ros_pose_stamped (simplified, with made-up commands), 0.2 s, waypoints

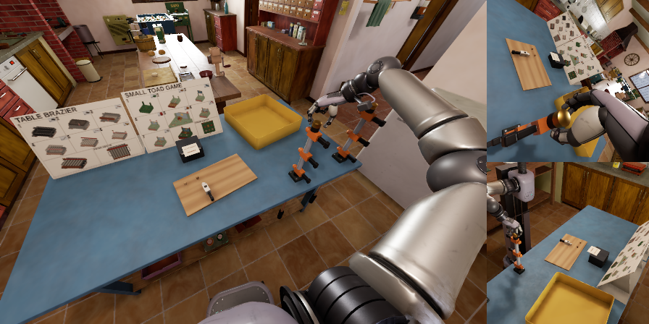R 520 -401 322, -2 -1 -100, 75 66 -2, 35, tips 12 16 105, 20 63 105, 5 63 105, -9 34 55. Base. Head -15 49. Camera 125 -24 658, 64 -17 -75, -26 -97 0
pose: {position: {x: 0.5198, y: -0.4012, z: 0.3225}, orientation: {x: -0.413, y: -0.910, z: 0.008, w: 0.006}}
gripper: {position: 0.0347}
thumb: {thumb_x: 0.0123, thumb_y: 0.0157, thumb_z: 0.1047}
index: {index_x: 0.0204, index_y: 0.0633, index_z: 0.1054}
middle: {middle_x: 0.0053, middle_y: 0.0627, middle_z: 0.1053}
ring: {ring_x: -0.0087, ring_y: 0.0340, ring_z: 0.0550}
base: {forward: 0.0000, left: 0.0000, turn_left: 0.000}
head: {pan: -0.261, tilt: 0.849}

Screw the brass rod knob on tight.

pose: {position: {x: 0.5224, y: -0.3990, z: 0.3235}, orientation: {x: -0.188, y: -0.982, z: 0.001, w: 0.002}}
gripper: {position: 0.0234}
thumb: {thumb_x: 0.0123, thumb_y: 0.0215, thumb_z: 0.1047}
index: {index_x: 0.0204, index_y: 0.0574, index_z: 0.1054}
middle: {middle_x: 0.0053, middle_y: 0.0578, middle_z: 0.1053}
ring: {ring_x: -0.0087, ring_y: 0.0343, ring_z: 0.0546}
base: {forward: 0.0000, left: -0.0002, turn_left: 0.000}
